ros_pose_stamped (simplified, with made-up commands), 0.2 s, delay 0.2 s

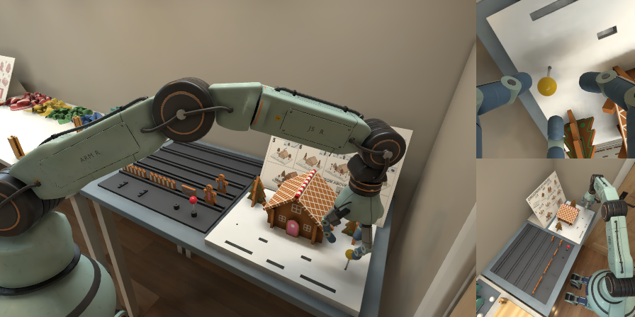R 246 -618 108, 0 0 -100, 87 50 0, 53, tips 0 -34 146, 30 17 147, -30 17 147. Base. Camera -267 -554 573, 81 33 -49, 39 -92 1
pose: {position: {x: 0.2458, y: -0.6175, z: 0.1076}, orientation: {x: 0.502, y: 0.865, z: 0.000, w: 0.002}}
gripper: {position: 0.0526}
thumb: {thumb_x: 0.0000, thumb_y: -0.0343, thumb_z: 0.1464}
index: {index_x: 0.0296, index_y: 0.0172, index_z: 0.1465}
middle: {middle_x: -0.0298, middle_y: 0.0173, middle_z: 0.1468}
base: {forward: 0.0000, left: 0.0000, turn_left: 0.000}

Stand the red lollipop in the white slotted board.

pose: {position: {x: 0.2369, y: -0.5311, z: 0.1281}, orientation: {x: 0.585, y: 0.811, z: 0.000, w: -0.002}}
gripper: {position: 0.0524}
thumb: {thumb_x: 0.0000, thumb_y: -0.0338, thumb_z: 0.1464}
index: {index_x: 0.0292, index_y: 0.0169, index_z: 0.1465}
middle: {middle_x: -0.0293, middle_y: 0.0170, middle_z: 0.1468}
base: {forward: -0.0001, left: 0.0001, turn_left: 0.000}
